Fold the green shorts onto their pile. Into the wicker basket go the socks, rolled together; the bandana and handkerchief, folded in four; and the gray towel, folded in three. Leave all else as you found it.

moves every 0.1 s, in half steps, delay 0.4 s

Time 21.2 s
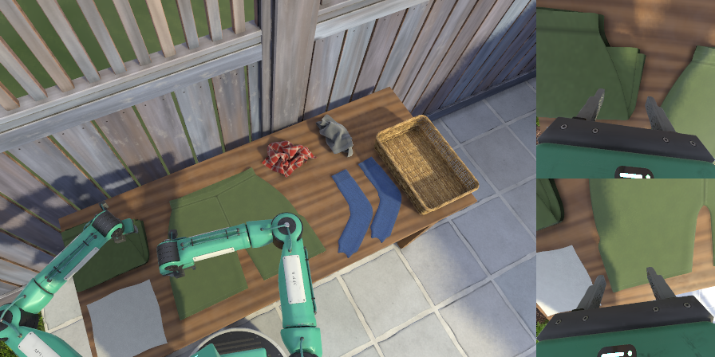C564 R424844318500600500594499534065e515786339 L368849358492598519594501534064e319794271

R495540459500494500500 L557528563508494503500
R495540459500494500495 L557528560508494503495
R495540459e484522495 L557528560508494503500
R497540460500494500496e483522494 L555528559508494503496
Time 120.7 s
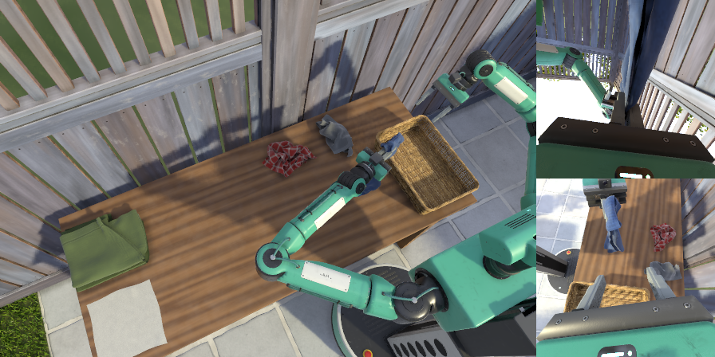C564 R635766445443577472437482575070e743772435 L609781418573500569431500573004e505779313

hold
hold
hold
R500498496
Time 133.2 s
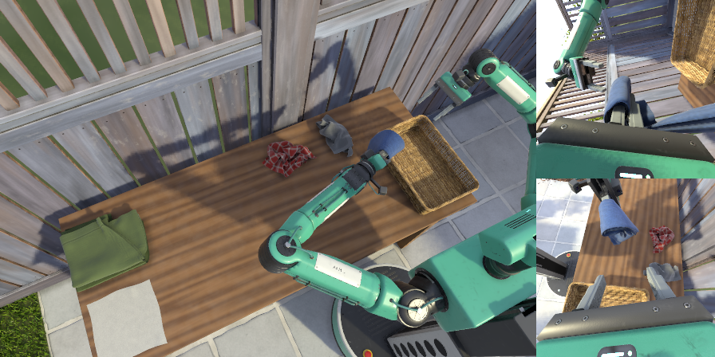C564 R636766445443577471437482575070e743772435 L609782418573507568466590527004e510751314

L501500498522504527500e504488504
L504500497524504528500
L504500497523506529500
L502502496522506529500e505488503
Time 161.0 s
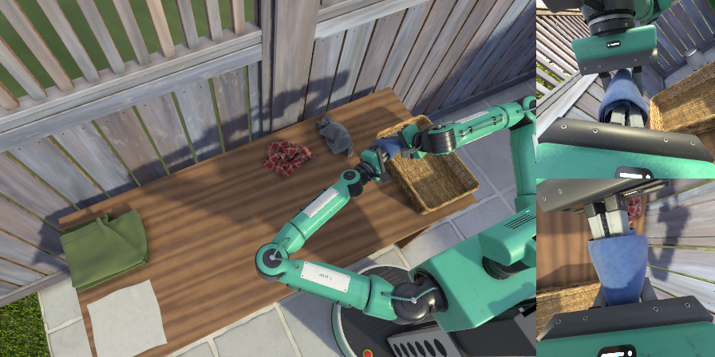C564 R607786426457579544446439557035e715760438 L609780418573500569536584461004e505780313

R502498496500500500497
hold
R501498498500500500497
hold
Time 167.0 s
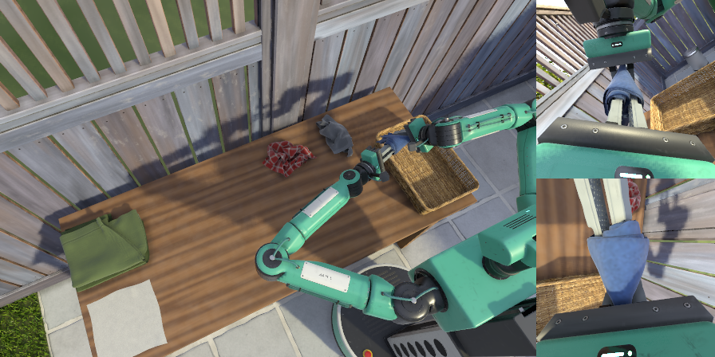C564 R614787432457579545445438557015e724762438 L609780418573500569537584461011e505780313

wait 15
R504498500
R507498504
R510498507
R515498510
R517498511
R516498512
R516498512
R518498513
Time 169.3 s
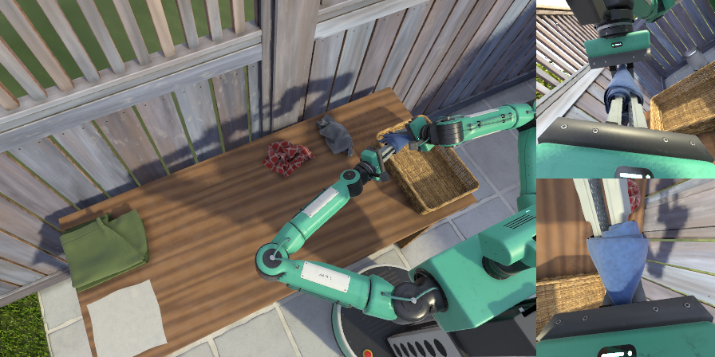C564 R615787433457579545445438557015e725763438 L609780418573500569537584461011e505780313

R516498512
R518500513
R523504516500502500500e527502495
R530508520499504497500
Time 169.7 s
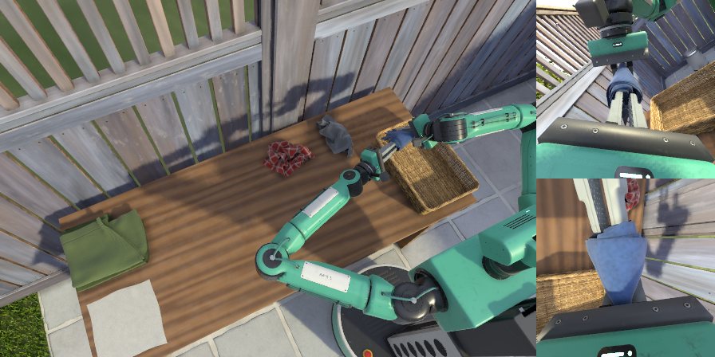C564 R619786437457579545445438557015e730764438 L609780418573500569537584461011e505780313

R540514527497506496500
R550524534496508494500
R557528537496510494500
R559528538496510494500
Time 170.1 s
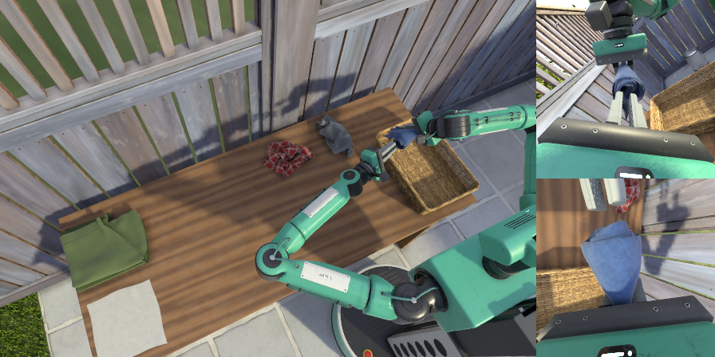C564 R624788441458579545446439557015e735764437 L609780418573500569537584461011e505780313

R559528538497510492500
R559530538497510492500
R559530538497510492500
R557530537495510493500e541512485 L501498498
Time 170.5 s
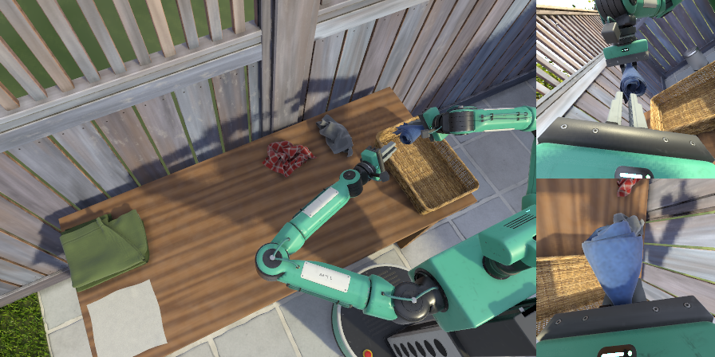C564 R635793449465582545447443562015e745768434 L609780419573500569537584461011e505780313

R556532536495510493500e537508485
R552536535495508493500
R545544531492508494500
R538552528489508495500
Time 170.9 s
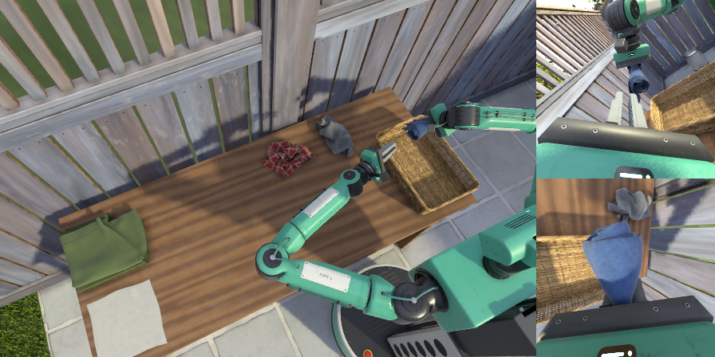C564 R647800457473585545448447568015e754772431 L609780419573500569537584461011e505780313

R532558525487506494500
R528562525485506495500
R528564525485506495500
R528562525487506496500
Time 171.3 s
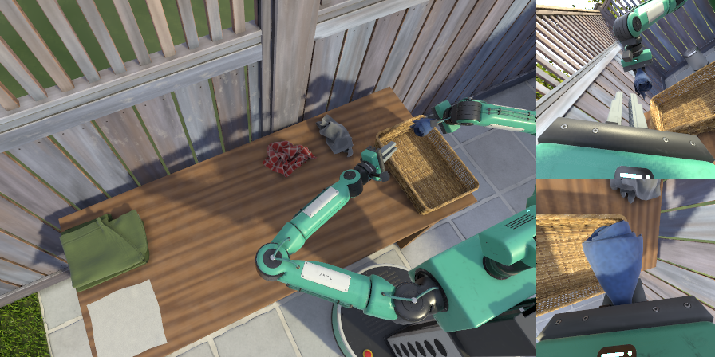C564 R656808464478588542450453573015e759774429 L609780418573500569537584461011e505780313

R529562523487506496500
R529562523487506496500
R527562522487506496500e494512504
R527562522485506495500
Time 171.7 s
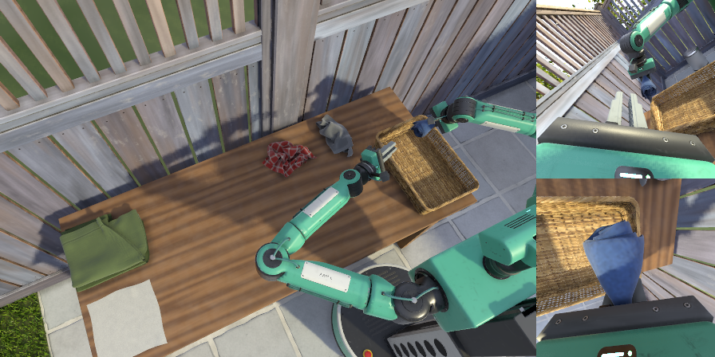C564 R662822470484593533451463579015e762779428 L609780419573500569537584461011e505780313

R524556523487506496500
R525554521487506494500
R520542514491504496500
R512526508495502497500
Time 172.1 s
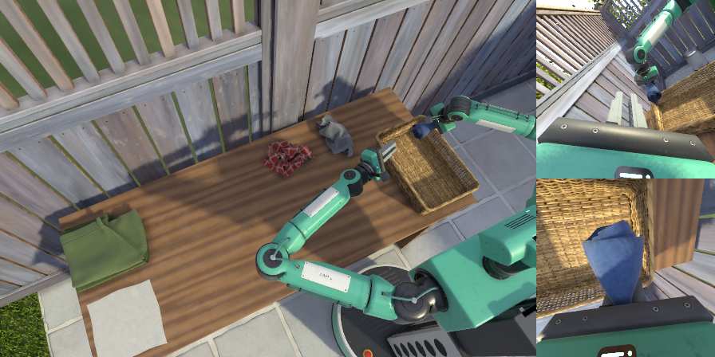C564 R669838476488597523454474585015e762783428 L609781419573501569537584461011e505780313

R505510503
hold
R501498498500502500500
hold
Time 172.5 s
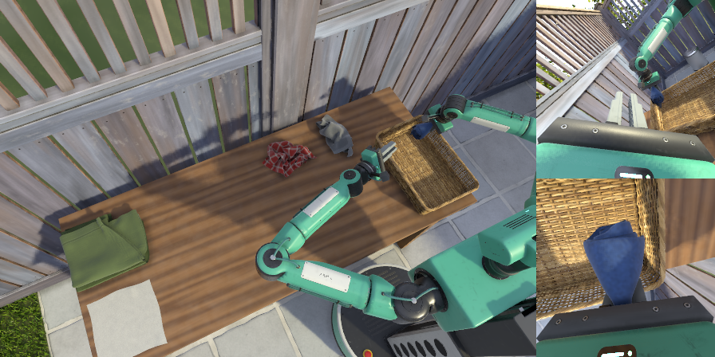C564 R673847480492598516456482588015e761787428 L609780419573501569537584461011e505780313

hold
hold
hold
R499496497
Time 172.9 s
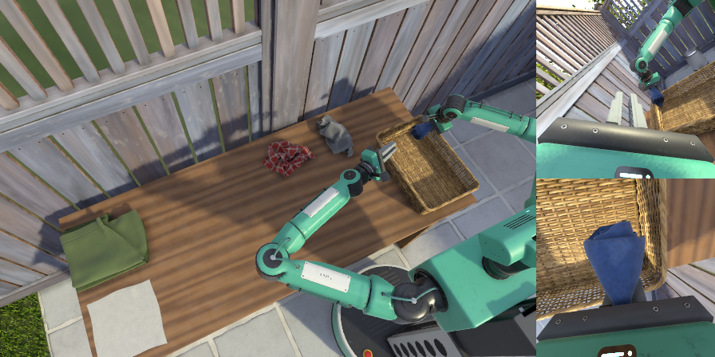C564 R673848480492598516456482588015e761787428 L609780419573500569537584461011e505780313

R497496496
hold
hold
hold
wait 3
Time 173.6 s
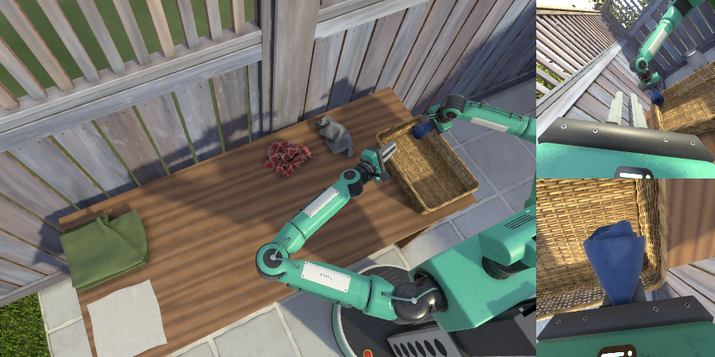C564 R673847480492598516456482588015e761787428 L609780419573500569537584461011e505780313

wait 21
R501498498498500499500
R501504498496500498500
R502508496495500497500
R503510495495500497500
R503508495495500497500
R503510495495500497500
R503510495495500497500
R503510495495500497500
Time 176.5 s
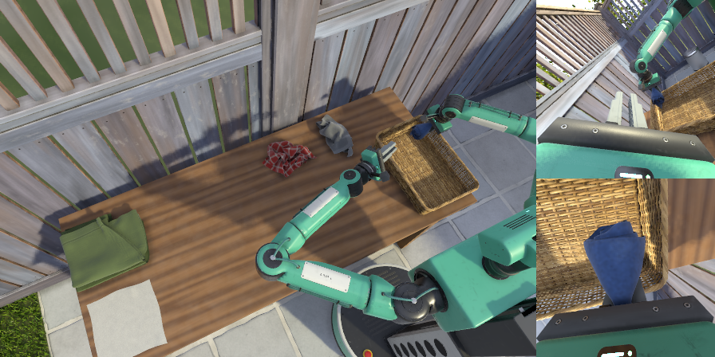C564 R673849480493599513456485588015e760787429 L609780419573500569537584461011e505780313

R503508495495500497500
R503508495495500497500
R503510495495500497500
R503510495495500497500
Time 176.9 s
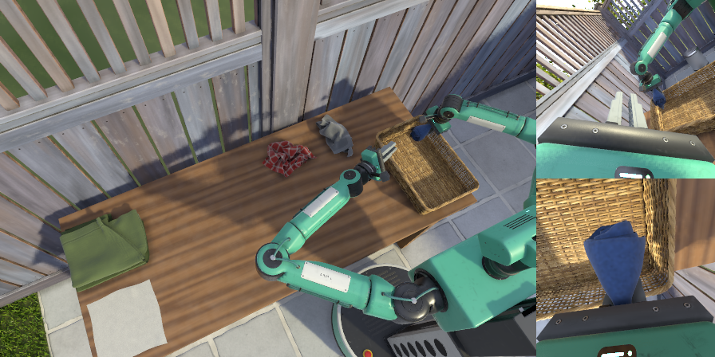C564 R674851479495599510455489589015e759788429 L609780419573500569537584461011e505780313

R503510495495500497500
R503508495495500497500
R503508495495500497500
R504508496495500497500
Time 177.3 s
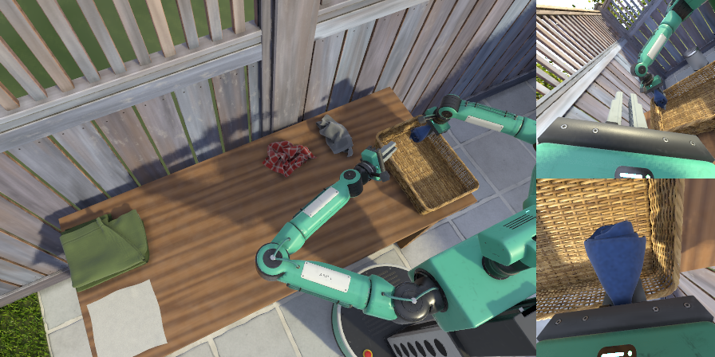C564 R674854479497600506455493589015e758789430 L609780419573500569537584461011e505780313

R504510496495500497500
R503510495495500497500
R503510495495500497500
R503508495495500497500
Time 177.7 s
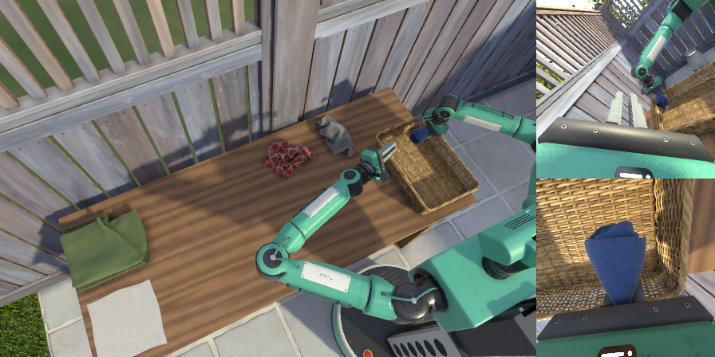C564 R674856478499600503455497589015e757790430 L609780419573500569537584461011e505780313

R503508495495500497500
R503508495495500497500
R503510495495502497500
R503510495495502497500
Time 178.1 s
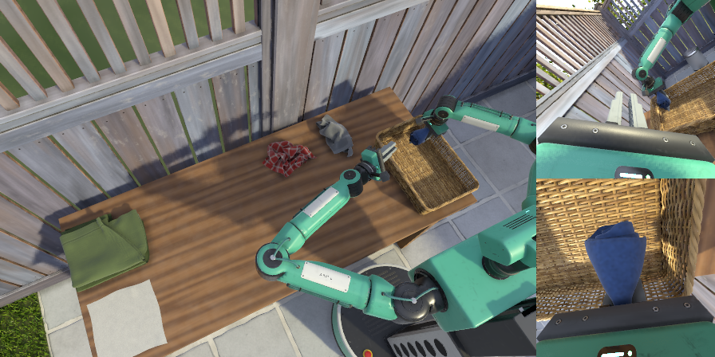C564 R675859477501600498455502589015e755791431 L609780419573500569537584461011e505780313

R502510496495500497500
R502508496495500497500
R502508496495500497500
R503508495495500497500
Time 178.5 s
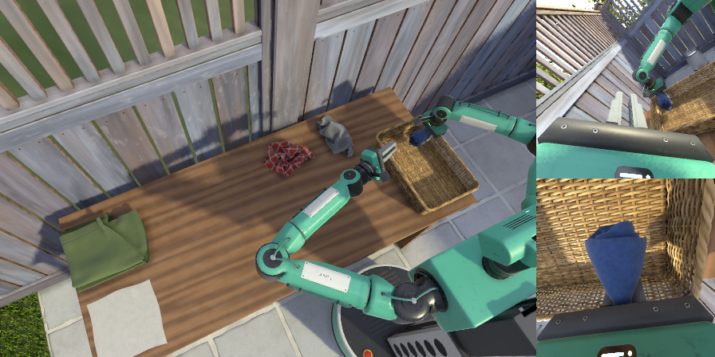C564 R676861477502600494456506589015e754792431 L609780419573500569537584461011e505780313

R502510496495500497500e484502505
R501510498495500497500e484500505
R501510498495500497500
R502510496495500497500
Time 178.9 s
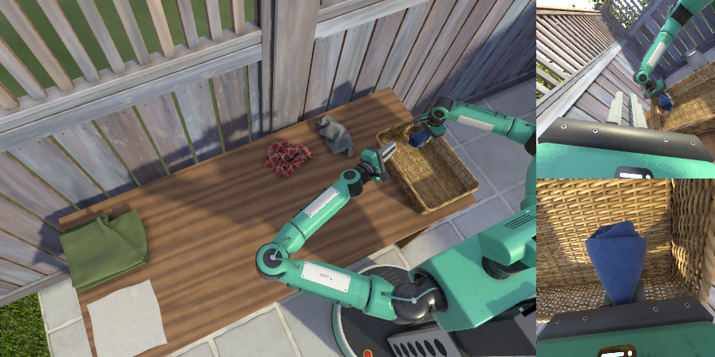C564 R676864476504599490456510589015e752793432 L609780419573500569537584461011e505780313

R501508498495500497500
R500508500495500497500
R497508501
R498508504497500496500
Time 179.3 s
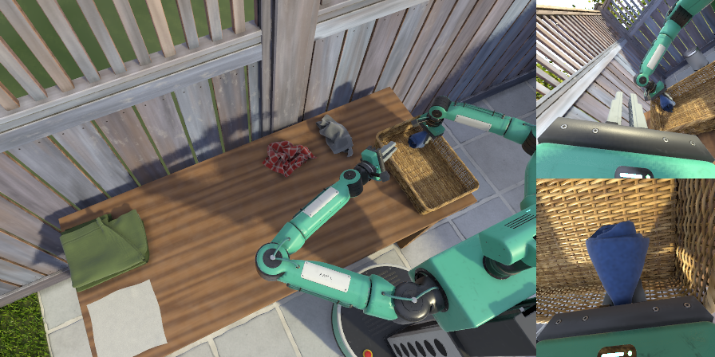C564 R676866476506599487456515588015e750793433 L609780419573500569537584461011e505780313

R499506502497500496500
R497506501495500497500
R496508503
R498508504496500498500
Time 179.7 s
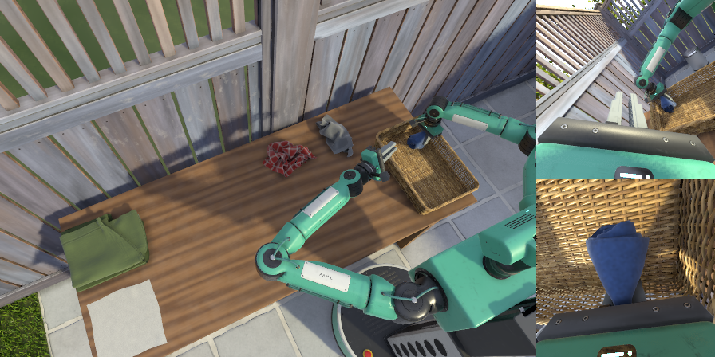C564 R676868477508598484456518588015e748795433 L609780419573500569537584461011e505780313

R501506503495500497500
R499506502495500497500
R496508503496500498500
R497508501496500498500
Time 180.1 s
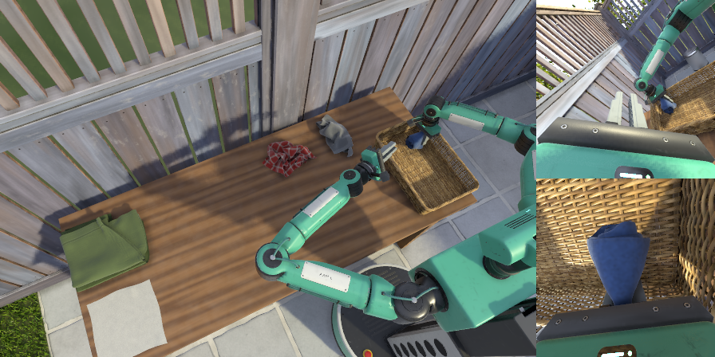C564 R676871478509598481456521587015e745796434 L609780419573500569537584461011e505780313

R500506500
R500502500498500499500
hold
hold
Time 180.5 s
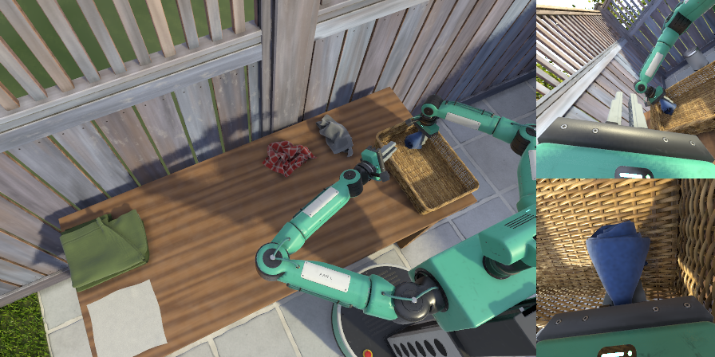C564 R675872479511597478456525587015e742797435 L609780419573500569537584461011e505780313

hold
hold
hold
hold
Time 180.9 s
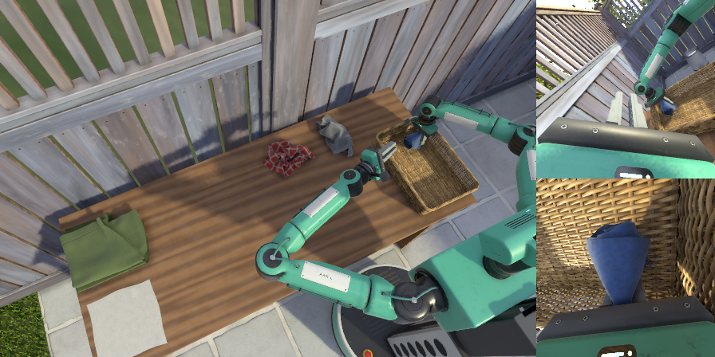C564 R675873479511597476457526586015e741797435 L609780419573500569537584461011e505780313

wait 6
R501498498500500500510
R501498498500500500507
hold
hold
R499498497500500500510
hold
hold
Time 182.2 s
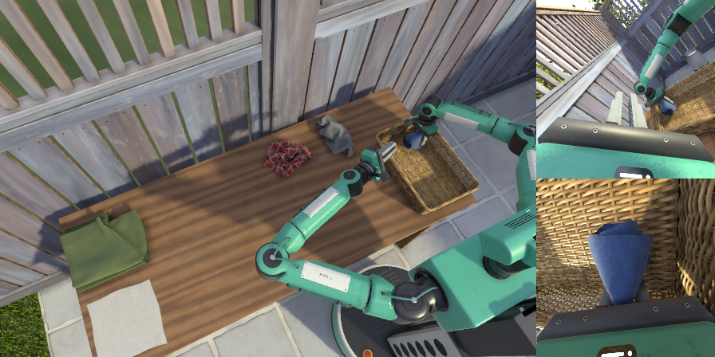C564 R675873479511597476457526586022e741797435 L609780419573500569537584461011e505780313

hold
hold
hold
hold
hold
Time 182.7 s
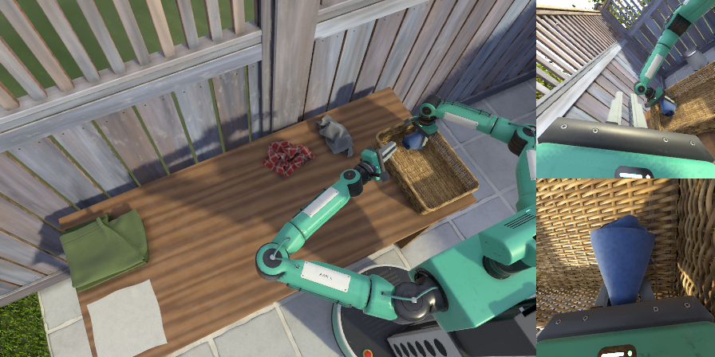C564 R675873479511596476457526586032e741797435 L609780419573500569537584461011e505780313

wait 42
R501498498500500500512
hold
hold
hold
hold
hold
hold
